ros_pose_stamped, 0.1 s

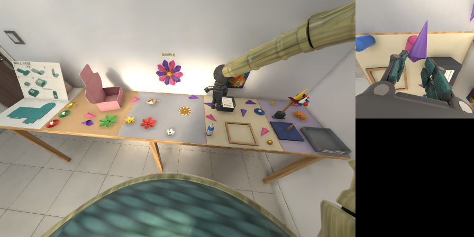R 775 -85 918, 12 -11 -99, 98 -15 13, 45. Base. Camera 126 19 1449, 65 16 -75, 25 -97 0
pose: {position: {x: 0.7751, y: -0.0849, z: 0.9182}, orientation: {x: 0.760, y: 0.646, z: 0.010, w: 0.079}}
gripper: {position: 0.0445}
base: {forward: 0.0000, left: 0.0000, turn_left: 0.000}

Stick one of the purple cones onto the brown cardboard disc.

pose: {position: {x: 0.8040, y: -0.0356, z: 0.9089}, orientation: {x: 0.658, y: 0.746, z: 0.033, w: 0.101}}
gripper: {position: 0.0428}
